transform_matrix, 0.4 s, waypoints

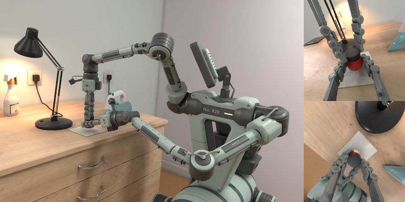R 381 -497 883, 0 0 -100, -84 -54 0, 40. L 381 -492 842, 5 -94 -32, -100 -5 0, 48. Camera 1156 415 1197, -79 -58 -19, -60 80 8
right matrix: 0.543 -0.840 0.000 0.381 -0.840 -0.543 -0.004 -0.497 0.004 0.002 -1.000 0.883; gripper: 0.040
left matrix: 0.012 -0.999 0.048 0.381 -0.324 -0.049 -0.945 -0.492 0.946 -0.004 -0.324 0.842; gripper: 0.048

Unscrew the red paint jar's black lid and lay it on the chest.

right matrix: 0.543 -0.840 -0.001 0.381 -0.840 -0.543 -0.004 -0.497 0.003 0.003 -1.000 0.884; gripper: 0.031
left matrix: 0.012 -0.999 0.049 0.380 -0.324 -0.050 -0.945 -0.492 0.946 -0.005 -0.324 0.842; gripper: 0.038
